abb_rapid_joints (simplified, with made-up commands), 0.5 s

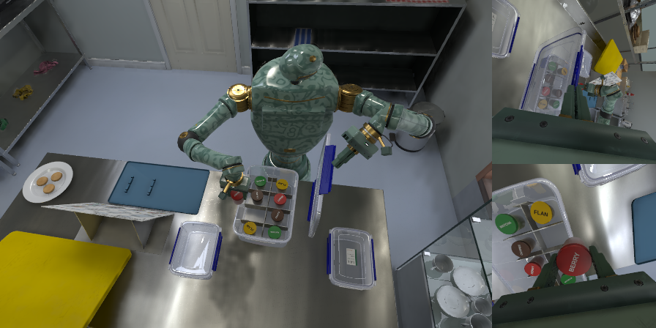R joints 91 43 -67 101 140 -139 -60, 499 -225 176, 0 0 -100, -19 -98 0, 55. L joints 112 48 -60 103 -101 90 42, 505 125 426, 40 -65 -64, -8 -72 69, 2. Torso joints 291. Base. Camera 1055 -81 1204, -57 -10 -82, -7 100 -7
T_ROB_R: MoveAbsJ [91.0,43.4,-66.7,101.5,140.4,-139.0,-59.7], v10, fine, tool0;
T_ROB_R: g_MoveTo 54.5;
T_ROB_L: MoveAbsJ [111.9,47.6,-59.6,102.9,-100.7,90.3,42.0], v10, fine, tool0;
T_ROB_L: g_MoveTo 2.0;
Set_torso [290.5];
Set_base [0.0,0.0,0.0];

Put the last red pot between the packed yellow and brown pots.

T_ROB_R: MoveAbsJ [91.3,32.3,-66.8,94.8,138.3,-140.0,-57.9], v150, fine, tool0;
T_ROB_R: g_MoveTo 46.7;
T_ROB_L: MoveAbsJ [111.7,47.8,-59.5,102.9,-100.5,90.2,41.9], v10, fine, tool0;
T_ROB_L: g_MoveTo 0.5;
Set_base [0.0,0.2,0.0];
